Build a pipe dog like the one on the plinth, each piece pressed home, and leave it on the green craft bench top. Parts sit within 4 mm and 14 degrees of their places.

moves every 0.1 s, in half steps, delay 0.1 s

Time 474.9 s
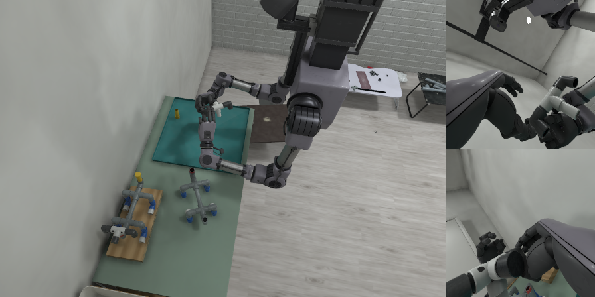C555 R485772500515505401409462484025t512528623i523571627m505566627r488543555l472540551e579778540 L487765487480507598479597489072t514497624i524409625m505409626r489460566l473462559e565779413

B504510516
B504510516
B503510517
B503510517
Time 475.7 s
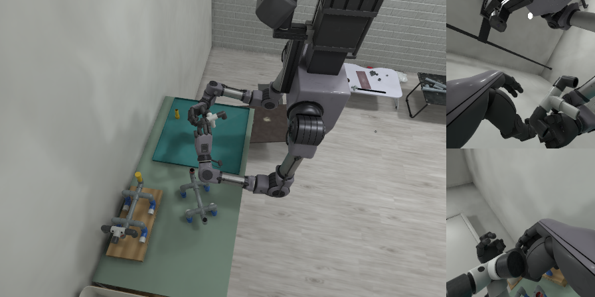C555 R478772481525505403411462475025t512528623i523571627m505566627r488543555l472540551e568778530 L482765468471507595481597487072t514497624i524409625m505409626r489460566l473462559e566779402

B503509515
B503509515
B503508514
B503508513
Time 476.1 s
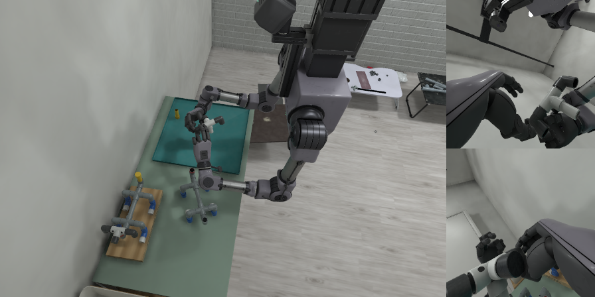C555 R475772470530505405412462470025t512528623i523571627m505566627r488543555l472540551e562778523 L480765458466507594481597486072t514497624i524409625m505409626r489460566l473462559e568779396

B503507511
B502506510
B502505510
Rt506527490i499484496m500488496 B502505509
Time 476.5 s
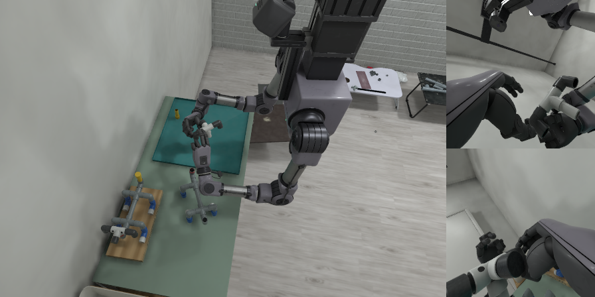C555 R474772464533505406413462468025t512528623i523571627m505566627r488543555l472540551e560778521 L479765452463507593482597485072t514497624i524409625m505409626r489460566l473462559e569779394

B502505507
B501504505
B501502504
hold
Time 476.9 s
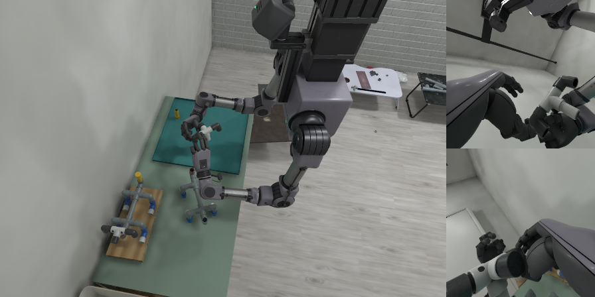C555 R473772460535505406414462466025t512528623i523571627m505566628r488543555l472540551e558778518 L478765448461507592482597485072t514497624i524409625m505409626r489460566l473462559e569779391

hold
B500501501
B500502503
B501503505
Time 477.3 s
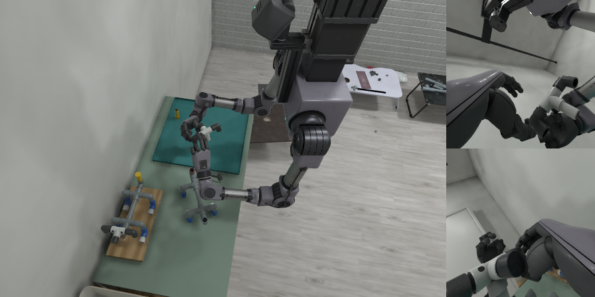C555 R473772459536505407414462465025t512528623i523571627m505566628r488543555l472540551e557778517 L478765447460507591482597485072t514497624i524409625m505409626r489460566l473462559e570779391

B502504507
B502506509
B502507510
B503507512
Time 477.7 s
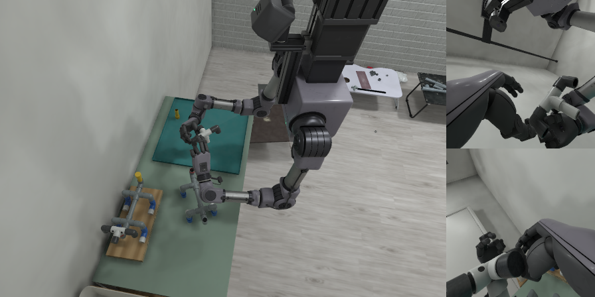C555 R472772454538505408415462463025t512528623i523571627m505566628r488543555l472540551e555778514 L478765443458507591483597484072t514497624i524409625m505409626r489460566l473462559e571779388

B503508513
B503508514
B503509515
B503510516
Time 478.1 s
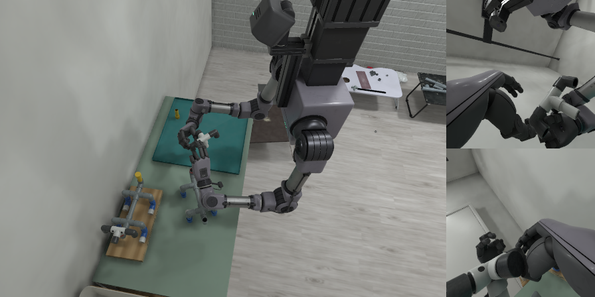C555 R471772446541505409417462460025t512528623i523571627m505566628r488543555l472540551e551778509 L477765435455507589483597483072t514497624i524409625m505409626r489460566l473462559e572779384

B504510517
B504510517
B503510516
B503510516
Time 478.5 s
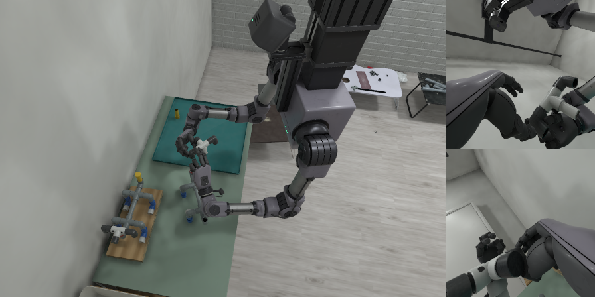C555 R470772436546505411419462456025t512528623i523571627m505566628r488543555l472540551e547778503 L477765425450507586484597483072t514497624i524409625m505409626r489460566l473462559e574779379

B503509515
B504509515
B503508514
B503507513
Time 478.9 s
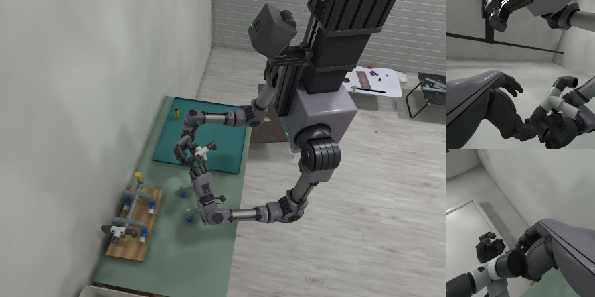C555 R470772426550505414421462452025t512528623i523571627m505566628r488543555l472540551e543778497 L477765416446507584485597482072t514497624i524409625m505409626r489460566l473462559e577779374

B502507511
B502506509
B502505508
B501503506
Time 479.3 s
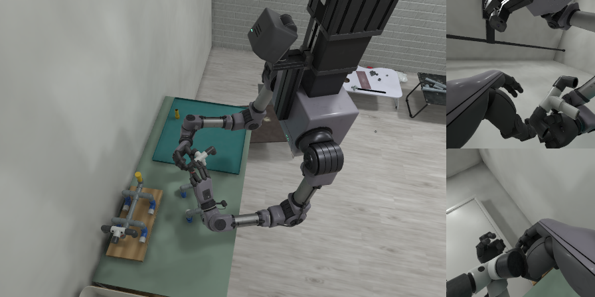C555 R470772421552505415422462450025t512528623i523571627m505566628r488543555l472540551e542778494 L478765410444507582485597481072t514497624i524409625m505409626r489460566l473462559e578779372

B501502504
hold
hold
hold
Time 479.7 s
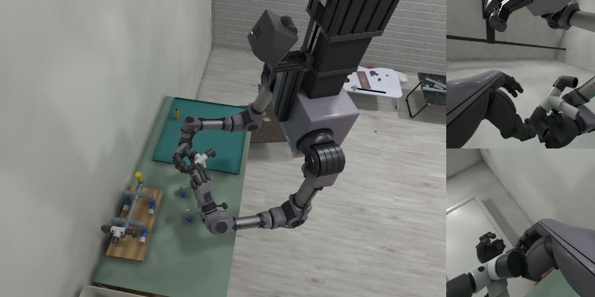C555 R470772418554505416423462449025t512528623i523571627m505566628r488543555l472540551e541778492 L478765407443507582486597481072t514497624i524409625m505409626r489460566l473462559e578779371

hold
hold
R495506507500504502500 L500508502498498502500
R489516516497510506500 L499520504495494503500
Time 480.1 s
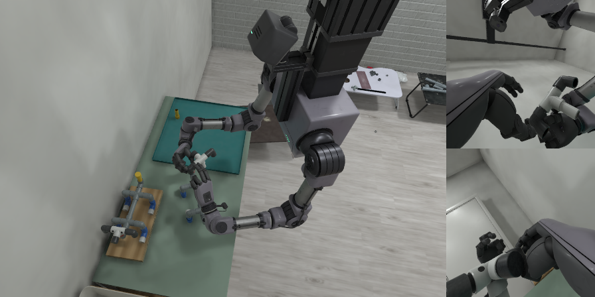C555 R470772418553505416423462449025t512528623i523571627m505566628r488543555l472540551e541778493 L478765408443507582486597481072t514497624i524409625m505409626r489460566l473462559e578779371

R478530533496518511500 L501540508491490506500
R467542549497526518500 L504556511488488510500
R458556565498536520500 L507572516483486515500
R454564575500540520500 L509580520479484516500
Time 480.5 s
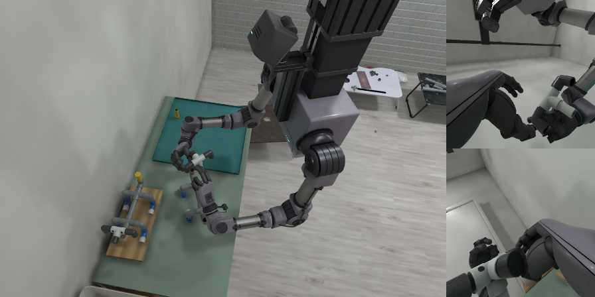C555 R465778424542507409421454460025t512528623i523571627m505566628r488543555l472540551e541778498 L478773409437509577482595474072t514497624i524409625m505409626r489460566l473462559e580780373

R459566568503536517500 L514582523479484516500
R466562553506528511500 L518580524479484516500
R480554531505518507500 L520572522481488515500
R491542515504508503500 L519558518483490513500
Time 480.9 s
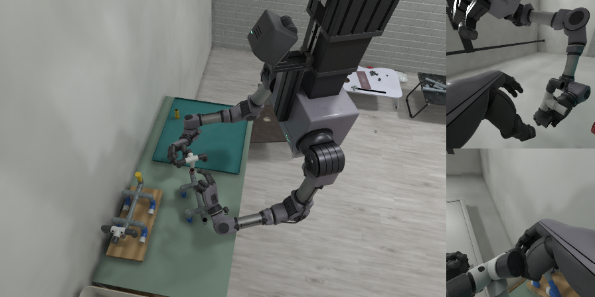C555 R455793439515513402419444481025t512528623i523571627m505566628r488543555l472540551e539776508 L481792414426512566474586456072t514497624i524409625m505409626r489460566l473462559e583780379

R497528504 L514542513488494510500
R500516500500502500500 L510526510491498504500
L503510505
hold
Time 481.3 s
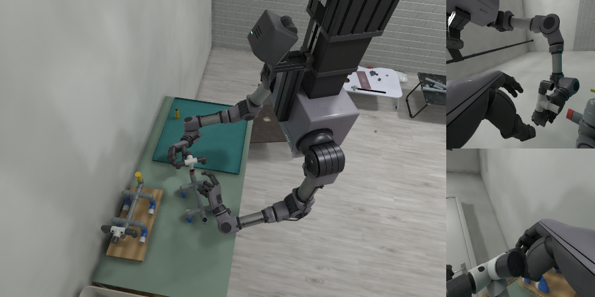C555 R454799440512513402419443483025t512528623i523571627m505566628r488543555l472540551e538775507 L484800416423512563471581449072t514497624i524409625m505409626r489460566l473462559e584780380

L498500500500500500500
hold
L500500500
R500502500
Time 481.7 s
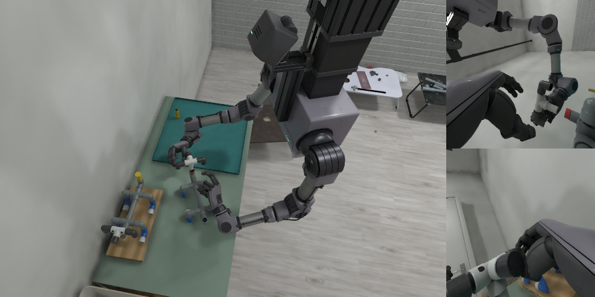C555 R454799440512514402419443483025t512528623i523571627m505566628r488543555l472540551e538775507 L484801416423512563471580448072t514497624i524409625m505409626r489460566l473462559e584780380

R500504500
R500508500502498498500
R502516500504498499500
R504522503504498499500
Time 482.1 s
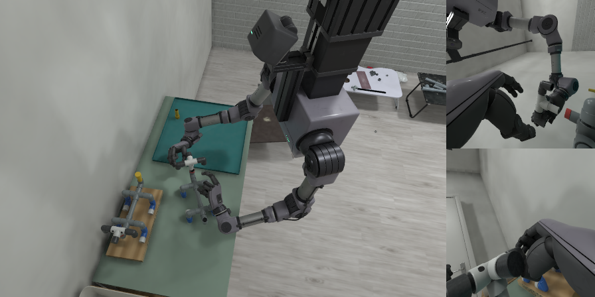C555 R454800440512514402419444482025t512528623i523571627m505566628r488543555l472540551e538775507 L484801416423512563471580448072t514497624i524409625m505409626r489460566l473462559e584780380

R504522503
R500518500502500500500
R498518498
R498518500
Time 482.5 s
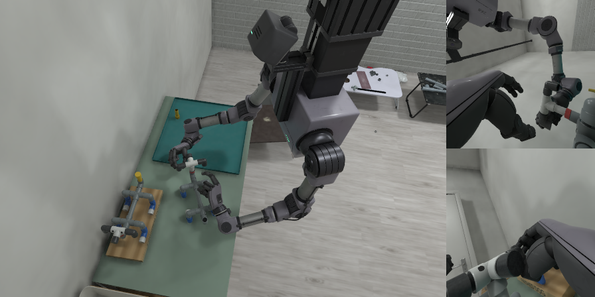C555 R455805440513516402419444480025t512528623i523571627m505566628r488543555l472540551e536775506 L484801416423512563471580448072t514497624i524409625m505409626r489460566l473462559e584780380

R498518500
R498518500
R500516500
R500512500
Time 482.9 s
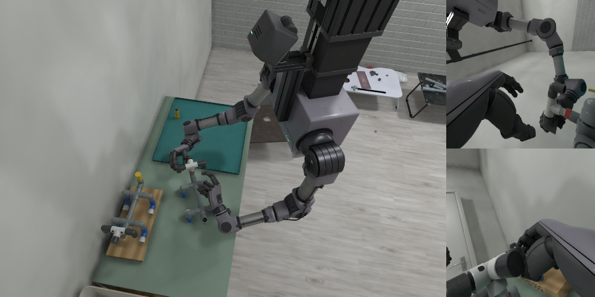C555 R454809440513516402419444480025t512528623i523571627m505566628r488543555l472540551e533774504 L484801416423512563471580448072t514497624i524409625m505409626r489460566l473462559e584780380

hold
hold
hold
hold
hold
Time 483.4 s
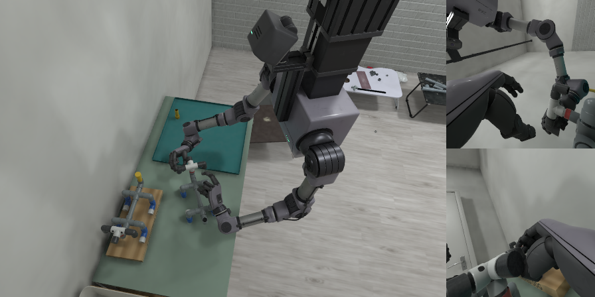C555 R454810440513516402419444480025t512528623i523571627m505566628r488543555l472540551e532774504 L484801416423512563471580448072t514497624i524409625m505409626r489460566l473462559e584780380

R500500502
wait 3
Rt503514496i500492498m500493498
Rt501500500i500499500m500499500 L498500502
Rt500499500i500501500m500501500
L500500500
Rt500500499i500501500m500501500 L502500498
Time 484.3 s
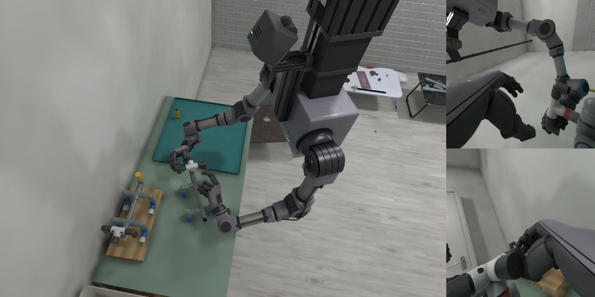C555 R454810440513516402419444480029t512526623i523572627m505567628r488543555l472540551e532774504 L483800417423512563471581448072t514497624i524409625m505409626r489460566l473462559e584780380

Ri500501500m500502500
R500500502t500496500i501505499m500505499 L502500498
R499500506t502491501m500509498r500498505l500498504 L504502499498502498500
R497498518t503486502i501506499m500510498r500499505l501497505 L513506498494506491500
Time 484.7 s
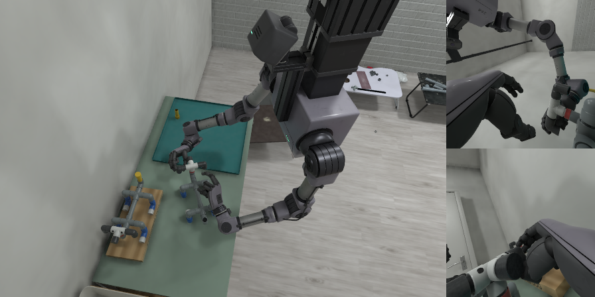C555 R454810441513516402419444480034t512524623i523575626m505571627r488543555l472540551e532774504 L484801416423513563471580448072t514497624i524409625m505409626r489460566l473462559e584780380

R495496528t503487501i501506499m500510498r500499505l501498506 L521508498490510486500
R495494538t502492500r500499505l500499505 L530510493487512479500
R494494542t501498500m500503500r500498505 L537514488484512475500
R497496536505496497500t500501500 L539514485481512470500
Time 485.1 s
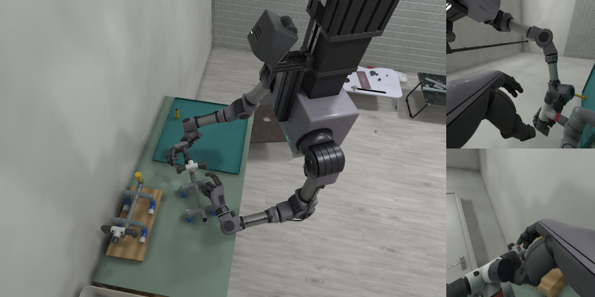C555 R453809447513517402419444480056t515510624i524581625m505582625r489541562l473538558e532773507 L489803415430527567477579444072t514497624i524409625m505409626r489460566l473462559e588780379

R496496532509492494500r500499503 L542514481477512467500
R494500521516486489500 L541510477478508465500
R491504517525482484500r500500501 L542508473476504465500
R484506519537482478500 L538506470478500465500
